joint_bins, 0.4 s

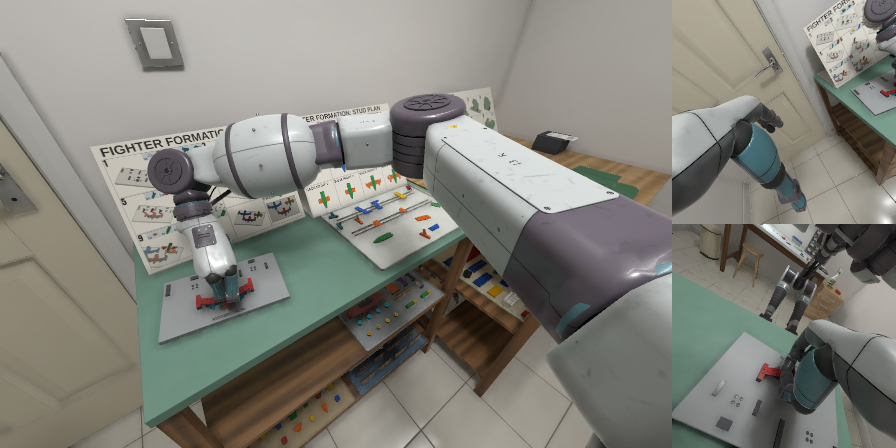R joints 131 30 -102 91 128 -95 -112, 657 -58 23, 0 0 -100, -99 14 0, 0, tips 24 50 132, 28 65 134, 9 56 79. L joints 118 86 -52 137 83 -88 51, 541 346 244, 0 0 -100, -100 0 0, 119, tips 22 14 152, 30 -130 154, 6 -130 154. Torso joints 281. Base. Head -34 36. Camera 251 -49 446, 68 -45 -58, -55 -83 0

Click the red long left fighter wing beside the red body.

128 128 128 126 128 127 127 0 128 125 129 127 131 130 128 128 128 128 128 128 128 128 128 128 255 128 128 128 128 128 128 128 128 128 128 128 128 128 128 128
